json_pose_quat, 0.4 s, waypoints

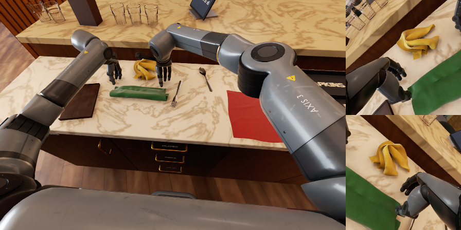R 650 104 47, -25 -1 -97, 97 1 -25, 41, tips 17 18 124, 26 75 124, 6 75 124, -15 75 121. L 644 341 49, -25 0 -97, -97 -1 25, 40, tips 17 -18 124, 26 -75 125, 6 -75 124, -15 -75 121. Base. Head 5 56. Camera 122 6 529, 56 5 -83, 8 -100 0
{"right": {"position": [0.650, 0.104, 0.047], "rotation": [0.087, -0.698, -0.705, 0.090], "gripper": 0.041, "thumb": [0.017, 0.018, 0.124], "index": [0.026, 0.075, 0.124], "middle": [0.006, 0.075, 0.124], "ring": [-0.015, 0.075, 0.121]}, "left": {"position": [0.644, 0.341, 0.049], "rotation": [0.088, 0.704, -0.699, -0.088], "gripper": 0.040, "thumb": [0.017, -0.018, 0.124], "index": [0.026, -0.075, 0.125], "middle": [0.006, -0.075, 0.124], "ring": [-0.015, -0.075, 0.121]}, "base": [0.000, 0.000, 0.000], "head": [0.083, 0.974]}

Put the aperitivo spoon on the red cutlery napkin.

{"right": {"position": [0.619, 0.029, 0.138], "rotation": [0.035, -0.703, -0.709, 0.040], "gripper": 0.040}, "left": {"position": [0.612, 0.360, 0.131], "rotation": [0.029, 0.709, -0.704, -0.034], "thumb": [0.016, -0.017, 0.124], "middle": [0.006, -0.075, 0.125]}}
